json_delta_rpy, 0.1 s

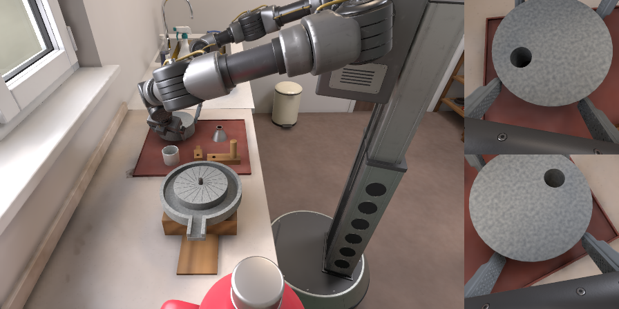R 656 -34 49, 10 52 -85, 98 9 17, 110. L 644 97 52, 20 -49 -85, -98 -10 -17, 110. Base. Camera 128 878 659, 25 -75 -62, -95 -32 0

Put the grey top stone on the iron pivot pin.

{"right": {"position": {"x": -5.4, "y": 5.0, "z": 7.5}, "rotation": {"roll": -0.2, "pitch": -0.4, "yaw": 2.0}}, "left": {"position": {"x": -9.2, "y": 5.1, "z": 7.0}, "rotation": {"roll": 0.1, "pitch": 0.0, "yaw": 2.2}}}
